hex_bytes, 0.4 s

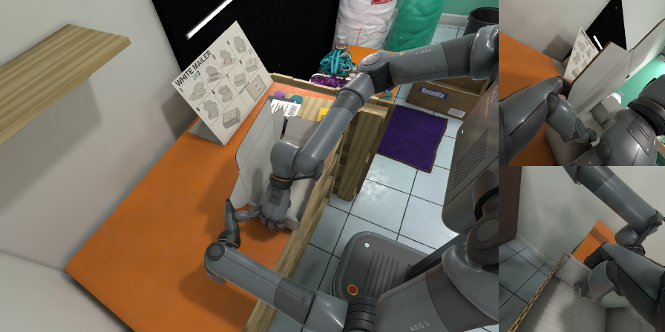R -12 744 312, 0 100 0, -44 0 -90, 3, tips 16 33 123, 24 53 124, 6 54 124, -13 56 119. L -82 691 370, 79 16 59, 60 0 -80, 66, tips 17 -6 124, 27 -88 125, 6 -89 124, -16 -88 121. Camera 1641, -12 81 57, 99 14 0

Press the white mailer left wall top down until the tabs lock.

80380181A800800800FEF7FF81A7E18007E47E98007F17F58017D97F97478127F680E8007FD4EA7F580C7F6800800800800800800800800800
